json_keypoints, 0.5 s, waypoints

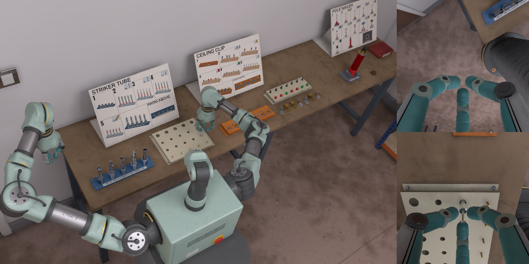R 535 -412 77, 0 0 -100, -87 49 0, 15, tips 0 -16 146, 14 8 147, -14 7 146. L 471 331 389, 0 0 -100, 0 -100 0, 9, tips 0 13 147, 11 -6 146, -11 -6 147. Base. Camera -476 455 1687, 48 -40 -78, -52 -85 11
{"right": {"points": [535.2, -411.2, 197.5, 550.5, -420.5, 77.5, 519.7, -403.0, 77.4], "thumb": [0.0, -15.9, 146.4], "index": [13.6, 7.6, 146.8], "middle": [-13.8, 7.4, 146.4]}, "left": {"points": [471.6, 330.7, 508.7, 471.4, 316.0, 388.7, 471.4, 345.5, 388.7], "thumb": [0.0, 12.8, 146.8], "index": [11.1, -6.5, 146.4], "middle": [-10.9, -6.4, 146.5]}, "base": [0.0, 0.0, 0.000]}

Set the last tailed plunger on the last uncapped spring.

{"right": {"points": [535.3, -411.2, 197.3, 543.9, -416.7, 77.3, 526.5, -406.8, 77.2], "thumb": [0.0, -5.6, 146.5], "index": [3.8, 1.9, 147.0], "middle": [-5.6, 3.5, 146.7]}, "left": {"points": [471.5, 330.7, 508.7, 471.3, 315.7, 388.8, 471.3, 345.6, 388.7], "thumb": [0.0, 12.9, 146.5], "index": [11.3, -6.7, 146.6], "middle": [-11.1, -6.6, 146.7]}}
